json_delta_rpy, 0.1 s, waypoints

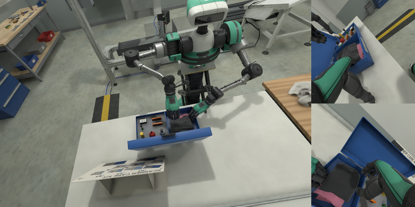R 479 -286 1021, 0 -1 -100, 100 -1 0, 42, tips 14 18 124, 21 75 125, 4 75 125, -13 76 122, -27 78 109. L 428 -117 879, 7 0 -100, -10 100 -1, 96, tips 15 12 123, 21 -106 124, 4 -106 125, -13 -106 122, -27 -104 102. Base. Camera 974 -364 1781, -62 -4 -78, 12 98 -14

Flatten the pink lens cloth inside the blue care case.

{"right": {"position": {"x": 0.6, "y": 0.0, "z": 0.2}, "grip": 0.43, "thumb": {"thumb_x": 0.1, "thumb_y": 0.1, "thumb_z": 0.0}, "index": {"index_x": 0.0, "index_y": 0.1, "index_z": 0.0}, "middle": {"middle_x": 0.0, "middle_y": 0.1, "middle_z": 0.0}, "ring": {"ring_x": -0.2, "ring_y": -0.1, "ring_z": -0.7}, "little": {"little_x": -0.3, "little_y": 0.4, "little_z": -0.4}}, "left": {"position": {"x": 1.4, "y": 0.4, "z": -1.4}, "rotation": {"roll": -0.2, "pitch": 3.2, "yaw": -1.0}, "thumb": {"thumb_x": 0.0, "thumb_y": 0.4, "thumb_z": 0.8}, "index": {"index_x": 0.0, "index_y": -0.4, "index_z": 0.1}, "middle": {"middle_x": 0.0, "middle_y": -0.2, "middle_z": 0.0}, "ring": {"ring_x": 0.0, "ring_y": -0.2, "ring_z": 0.0}, "little": {"little_x": -1.2, "little_y": -0.7, "little_z": 0.2}}, "base": {"forward": 0.2, "left": 0.0, "turn_left": 0.0}}
